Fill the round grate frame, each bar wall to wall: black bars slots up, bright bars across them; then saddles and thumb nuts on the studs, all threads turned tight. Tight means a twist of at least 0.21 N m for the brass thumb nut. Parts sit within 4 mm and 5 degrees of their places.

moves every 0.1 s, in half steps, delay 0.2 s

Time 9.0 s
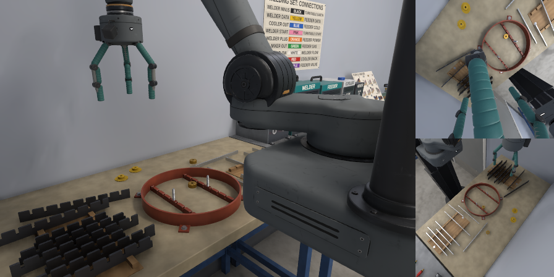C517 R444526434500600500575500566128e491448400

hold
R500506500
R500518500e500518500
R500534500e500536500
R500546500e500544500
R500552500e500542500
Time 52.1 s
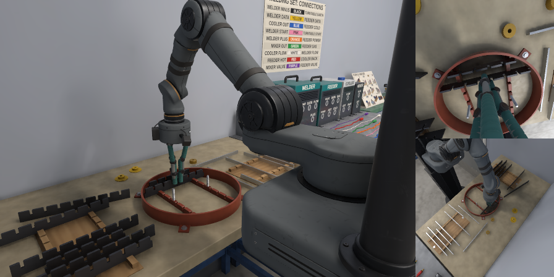C517 R470599462499600501532500595011e495480433

R500504500500500500515
hold
hold
hold
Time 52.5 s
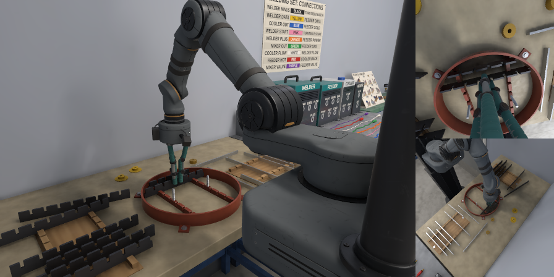C517 R470599462499600501532500595011e495480433

hold
hold
hold
hold
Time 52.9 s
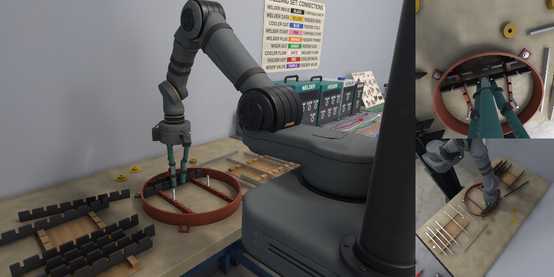C517 R470599462499600501532500595026e495480433

R500476500
R498452496499500498503
R486440475
R471442452
R457466427e479476437
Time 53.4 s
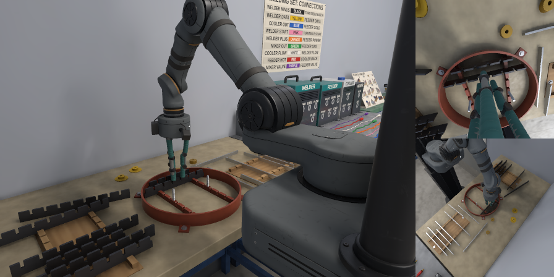C517 R470592461500600501532500595028e496477431

R449490414e466488436
R445500411e463492440
R448500412
R449500409
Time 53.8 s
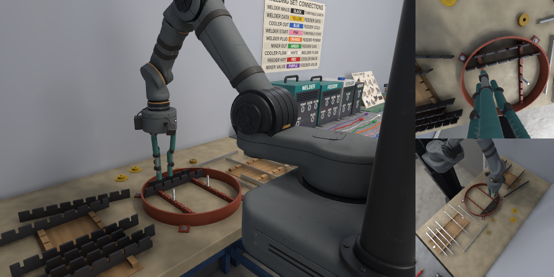C517 R460586445500600501532499595029e493471418

R446500408
R447500410
R447500410
R448500412
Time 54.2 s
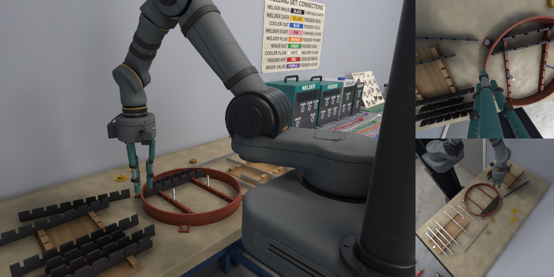C517 R448586425500600501532499595029e485470405

R448500412
R447502410
R446500413
R450502417
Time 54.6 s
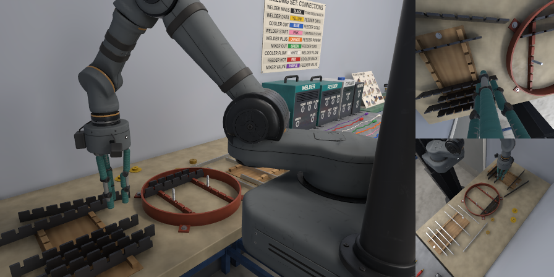C517 R437586405500600501532499595029e478471392

R456506425
R468512446
R481518469
R492514488498500501500
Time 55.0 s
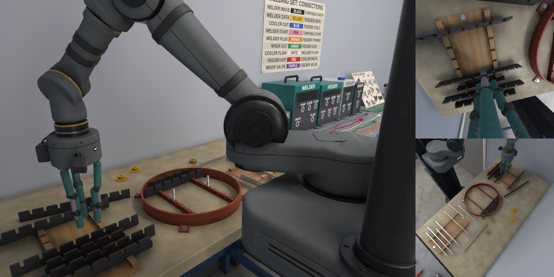C517 R426587387500600501532499595029e471474380

hold
hold
hold
hold
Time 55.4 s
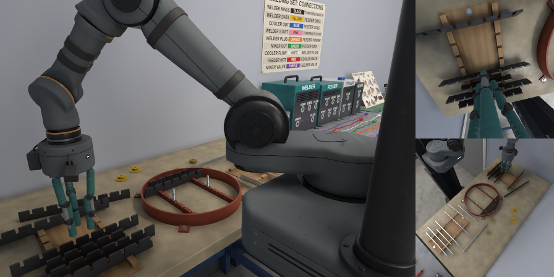C517 R425589385500600500532500595029e468477378

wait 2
R502512499
R502526499
R502532499
R500528500
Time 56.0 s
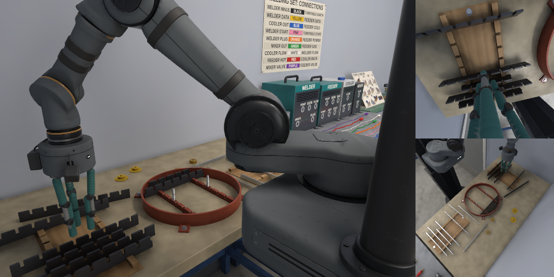C517 R425590385500600500532500595029e468477378

R500524500
R500520500
R502512499
hold
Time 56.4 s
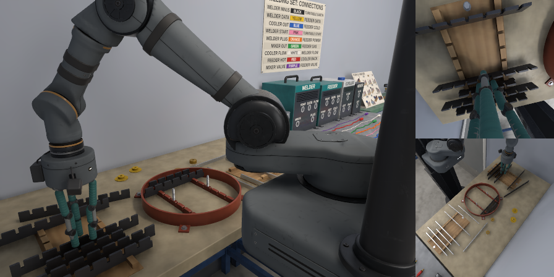C517 R425596385500600500532500595029e465480379

hold
R500500500501500502471
hold
hold
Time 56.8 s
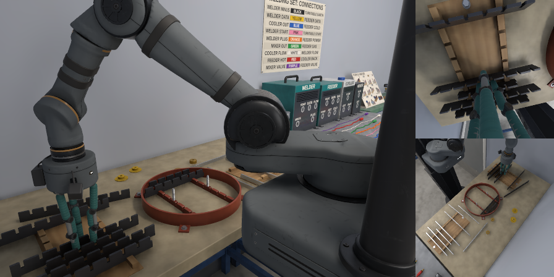C517 R425598384500600500532500595029e464481379

hold
hold
hold
hold
